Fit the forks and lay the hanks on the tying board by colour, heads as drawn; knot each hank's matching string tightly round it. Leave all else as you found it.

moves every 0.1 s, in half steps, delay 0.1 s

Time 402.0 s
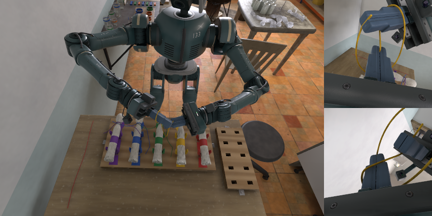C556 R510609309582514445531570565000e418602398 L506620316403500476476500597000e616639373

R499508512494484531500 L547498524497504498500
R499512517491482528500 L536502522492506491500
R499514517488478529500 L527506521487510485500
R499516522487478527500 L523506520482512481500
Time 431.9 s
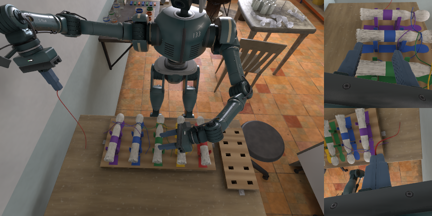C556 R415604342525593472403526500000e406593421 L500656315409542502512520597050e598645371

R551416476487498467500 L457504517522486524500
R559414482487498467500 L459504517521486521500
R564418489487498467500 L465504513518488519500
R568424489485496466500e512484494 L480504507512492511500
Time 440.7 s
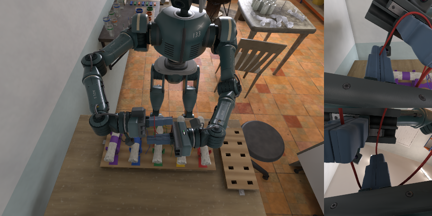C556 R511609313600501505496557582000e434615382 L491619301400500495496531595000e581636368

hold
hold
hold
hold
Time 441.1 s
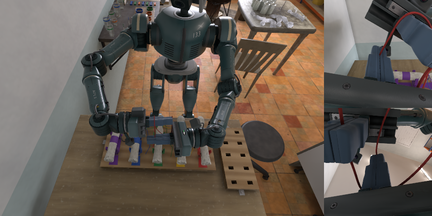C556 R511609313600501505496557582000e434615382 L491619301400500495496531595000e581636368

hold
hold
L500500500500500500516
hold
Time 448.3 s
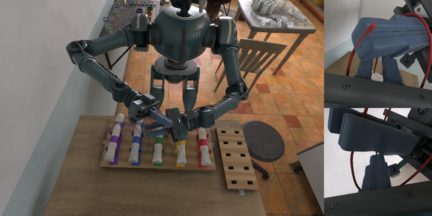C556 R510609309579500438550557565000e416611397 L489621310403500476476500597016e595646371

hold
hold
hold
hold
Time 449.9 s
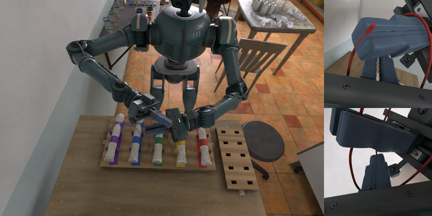C556 R510609309579500438550557565000e416611397 L489621310403500476476500597002e595646371

hold
hold
R500500500499500502500 L508500503
R500500500498498509500 L533496510
R500500500495494516500 L557494518
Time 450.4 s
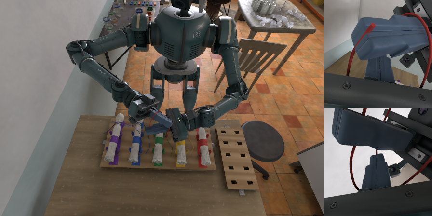C556 R510609309579500438550558565000e416611397 L490621310403500476476500597000e596646371

R502498501493492522500 L569494522
R500500500495490526500 L567496524
R498500499495486529500 L562496525
R500502503493484532500 L557496524498502499500
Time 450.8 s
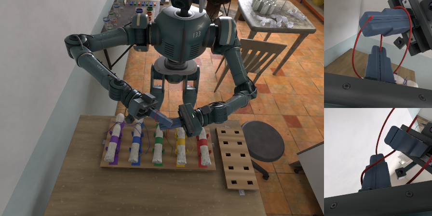C556 R510609309581510443537567565000e417602398 L503620315403500476476500597000e609648374

R504506508491482531500 L554498521497502498500
R505510514493482530500 L549500522495504494500
R505514516491482528500 L540502520490508490500
R507514520488480529500 L534506518484512485500
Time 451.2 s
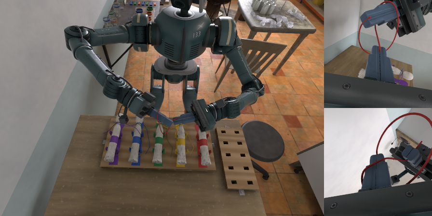C556 R511610310584526452513576564000e421594397 L515620319403502477477503597000e619649379

R509518524487476527500 L533508520482514481500
R511520526487476527500 L533508520480512480500
R509520527487478527500 L533508520482512481500
R511520528487478527500 L533510520482512481500
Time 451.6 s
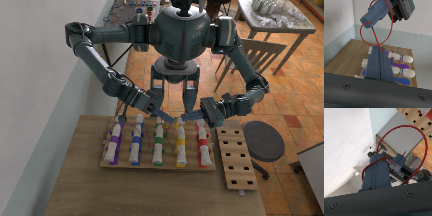C556 R513614315584540463486582556000e423591397 L522621324402512485487518598000e624647380

R513524530487478527500 L533510523481514483500
R514524531488478526500 L533512525481514483500
R515526534489476527500 L535516529482512481500
R515526534487476527500e517478498 L534516531482512481500
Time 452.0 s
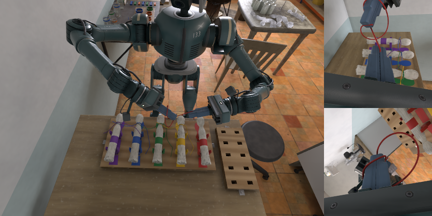C556 R515619321580553472462581544000e425587396 L529624328403523491499532595000e629644382

R516526532483474522500e513484500 L533518530484512485500
R517524531482474517500 L530516530484512488500
R515524529483472515500 L529518532484510491500
R519522532482470514500 L527518533486510492500
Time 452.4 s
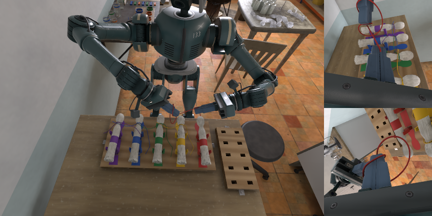C556 R519625328574563479442577525000e428585396 L536627335406533496511544589000e634643386

R520526533481470515500 L529520537487512490500
R520524533481472515500 L529520537487512490500
R521526536482472514500 L531522539484512491500
R522526534482470514500 L530524540484510491500
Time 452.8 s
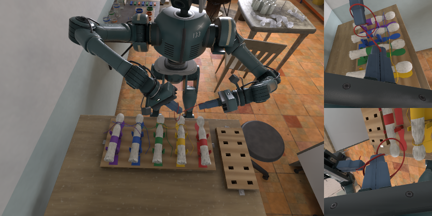C556 R523630335571569486430572501000e429585394 L542631343408539499521552583000e640643391

R520528533482470514500 L530524540486510492500
R522530534481470515500 L530526540487512490500
R520530533481472515500 L528524539486512489500
R520528530482472514500 L529524537484512491500
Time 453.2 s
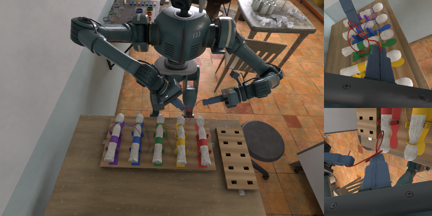C556 R527636342566575490425562476000e432584392 L549637351411545501531559575000e647644398

R518528529482470514500 L531526536486512492500
R519530527482470514500 L527526533486510492500
R521532526480470513500 L527526531486510492500
R519532525480470513500 L529526532487510490500
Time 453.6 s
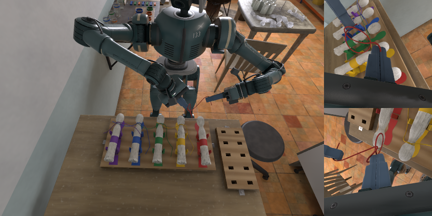C556 R532642349559581493427549452000e436583390 L555642359414551503541564565000e652642406

R519534525483470509500 L529528532489512492500
R520536523482468507500 L528528529488512493500
R521536521484468505500e521506486 L529530527488510493500
R521536521484468505500 L529532527489510494500
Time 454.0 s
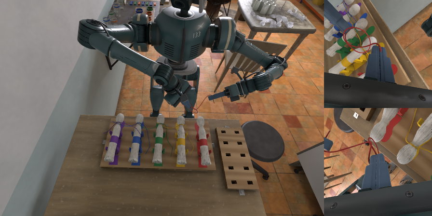C556 R536650354554584495440534427000e441584386 L561649366418557504550568553000e658639416

R518538519484466505500 L528532526489510494500
R518538516484466505500 L526530522489510494500
R519538515484468505500 L524532521490510493500
R519538515482468507500 L527532521490510493500
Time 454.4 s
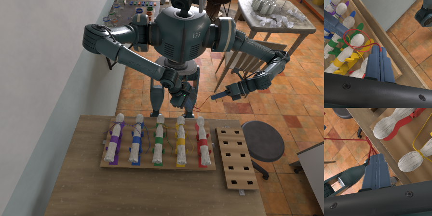C556 R540658358552585497457524413000e445587384 L567655371421561505556570545000e661636422

R517540513482468507500 L527532521488510493500
R517538513484468505500 L525530519488510493500
R516538512484468505500 L525530519489510494500
R514532511486474505500 L522526517491508496500
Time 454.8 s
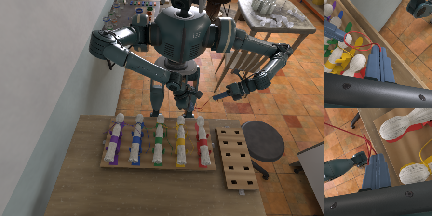C556 R544666361548587498478510403000e450590380 L572662375424565505562570535000e664631428

R508518506493486502500 L513514510495504496500
L503504502
hold
hold
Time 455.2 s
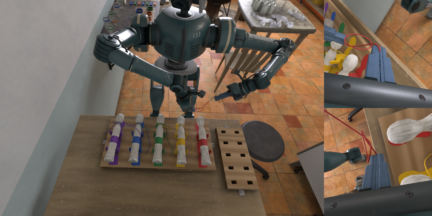C556 R546670362547588498490503401000e453592378 L575665377426567505565570529000e665627431

hold
hold
hold
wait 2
R505500476 L504500478
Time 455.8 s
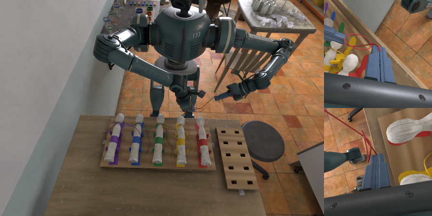C556 R546670362547588498490504401000e453592378 L575665377426567505565570530000e665627431

R510500454 L510500454
R510502444 L508502440
R505502441 L503502440e478546453
R500500440 L499500439e476540452
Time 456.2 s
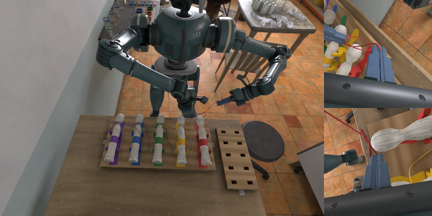C556 R548670353547588499490504401000e455595376 L576665368426567505565570529000e663634426

R499500439 L499500439500500500500
R498500443498500499500 L497500445
R500500454 L498502453
R499500474 L498500473
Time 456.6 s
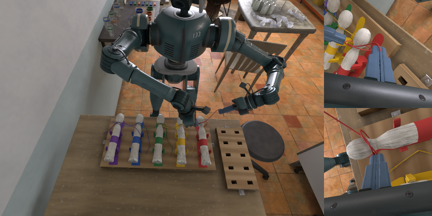C556 R547670341547588498490504401000e457601374 L576665355426567506565570530000e657642416

R500500490
L500500500
hold
hold
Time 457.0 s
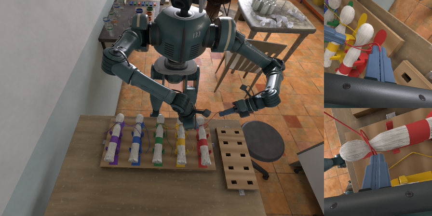C556 R547670338547588498490503401000e458603374 L576665353426567506565570529000e655644413

hold
hold
hold
hold
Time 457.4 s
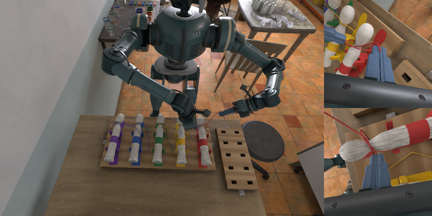C556 R547670338547588498490503401000e457603374 L576665353426567506565570529000e655644413

hold
hold
hold
hold
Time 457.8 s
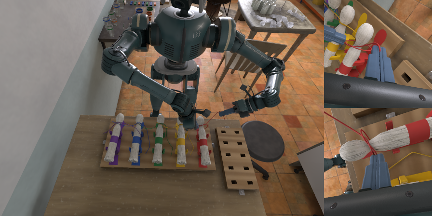C556 R547670338547588498490503401000e457603374 L576665353426567506565570529000e655644413

hold
hold
hold
hold
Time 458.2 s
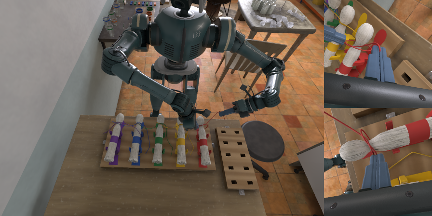C556 R547670338547588498490503401000e457603374 L576665353426567506565570530000e655644413

hold
hold
hold
hold
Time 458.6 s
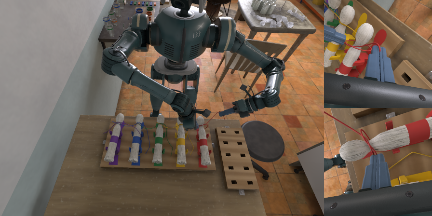C556 R547670338547588498490503401000e457603374 L576665353426567506565570530000e655644413

hold
hold
hold
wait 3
R477498507499500504500 L503500482499504494500
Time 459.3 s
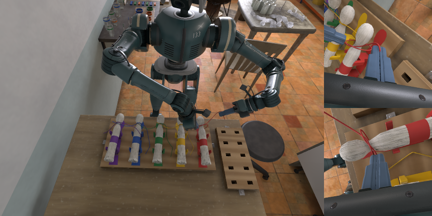C556 R547670338547588498490503401000e457603374 L576665353426567506565570529000e655644413

R449494517501500508500e466476515 L507502465498506489500
R427494520502500511500e454470520 L512506454498506483500
R417498520500500513500 L521510453499506479500
R418504515500500513500 L535518464498504473500
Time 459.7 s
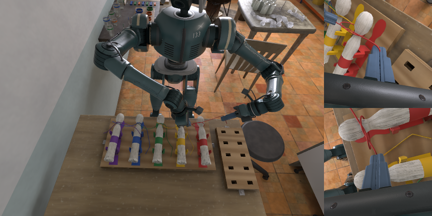C556 R536669342542591498490503401000e451599376 L578666346433573508572564526000e652645406

R423512509502500514500 L545528477497502470500
R449516504 L550532488497500475500
R474516501501500506500 L548532494497500480500
R492516501 L545530497498500486500
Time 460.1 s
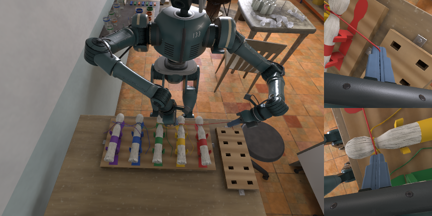C556 R522672343535594499489503401000e442597381 L587672341448585507583550524000e650643402

R494514501 L540526498498500489500
L523516500
R496504499
hold
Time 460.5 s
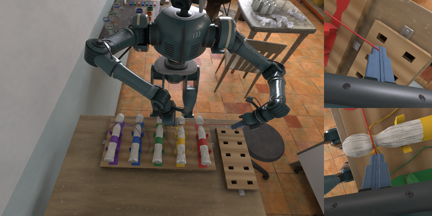C556 R522674343535594499489502401000e442598380 L593677341453588506586545523000e651642404

hold
L506498499
hold
hold
hold
L506498499
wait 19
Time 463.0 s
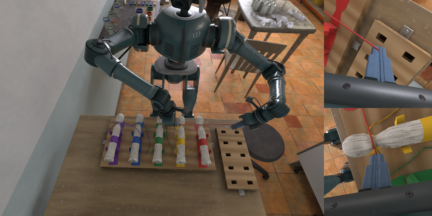C556 R522674343535594499490502401000e442598380 L593677341453588506586545524000e651642404

hold
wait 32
R493502500500500503540 L506498499498500499540
hold
R497500500500500500500
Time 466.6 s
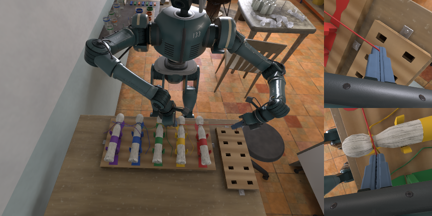C556 R522674343534594499490502401006e442598380 L593677341453588506587544523004e651642404

hold
hold
hold
hold
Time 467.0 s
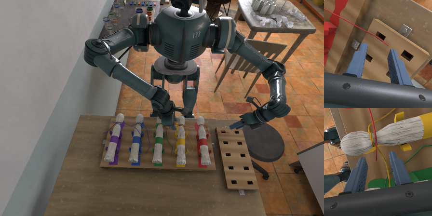C556 R521674343534594499490502401040e442598380 L594676341453588506587544523040e651642404

hold
R498494499 L503494500
R492474501 L511476498
R482450504 L521454499
R475428516 L523436503
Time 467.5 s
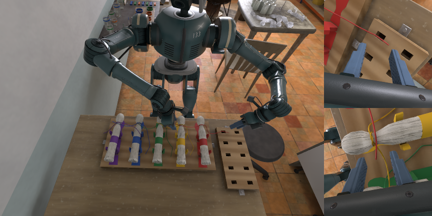C556 R521672343534594499490502401040e441597381 L595674340453588506587544523040e652641404

R470418530e465456539 L518426506
R466422545 L513428510
R462432559 L507436513
R459448570 L506448512
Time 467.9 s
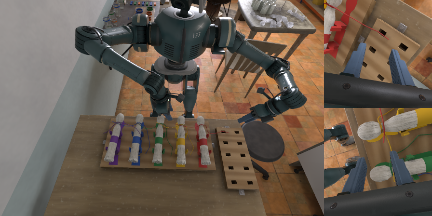C556 R514656349534594498490502401040e433589389 L599660342453588505587544523040e653637403

R457460580 L506456512
R456474584 L504466511
R455480586e443498568 L504470511
R455482582 L503472510
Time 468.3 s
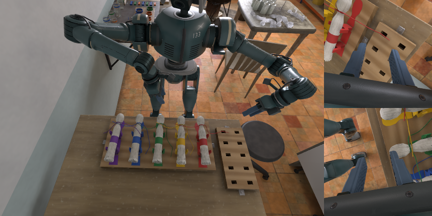C556 R505647366534594498489502401040e421586402 L600650344454588506587544523040e654633403

R460484575 L503474510
R470488560 L504480508
R478492541 L504486505
R490496520
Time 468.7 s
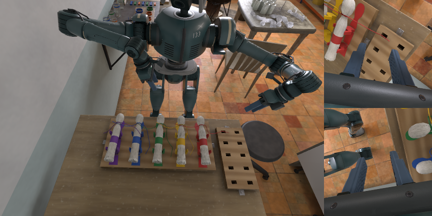C556 R497644382534594498489502401040e411588415 L601645346454588505587544523040e654631404

R498498506
R500500500
hold
hold
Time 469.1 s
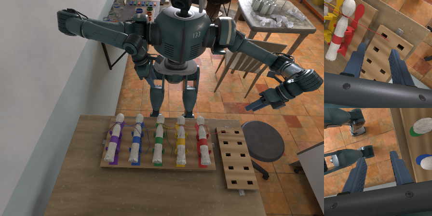C556 R496643384534594498490502401040e409589417 L601644347453588506587544523040e654631404

hold
hold
hold
hold
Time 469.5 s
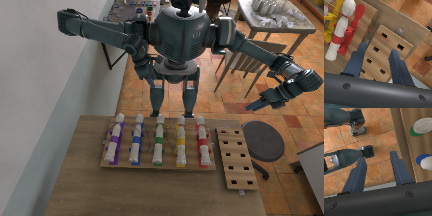C556 R496643384534594499490502401040e409589417 L601644347454588506587544523040e654631404

hold
